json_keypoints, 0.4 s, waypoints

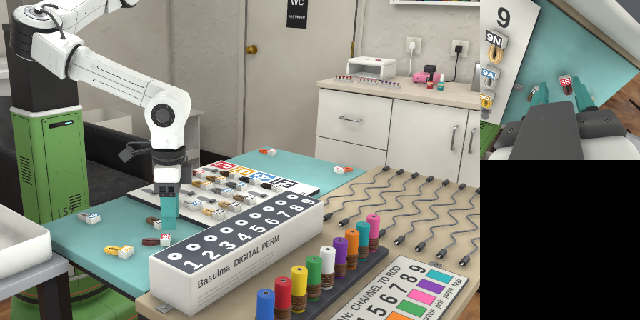R 789 -242 54, 0 0 -100, 65 -76 0, 50. Base. Camera 1502 -888 494, -60 73 -31, 77 64 2
{"arm": {"points": [789.0, -242.1, 174.0, 766.0, -215.4, 54.1, 811.9, -268.5, 54.0]}, "base": [0.0, 0.0, 0.000]}

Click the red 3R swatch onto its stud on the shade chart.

{"arm": {"points": [787.1, -256.5, 154.6, 763.7, -231.2, 34.4, 812.3, -281.9, 34.8]}, "base": [-0.2, 0.0, 0.000]}
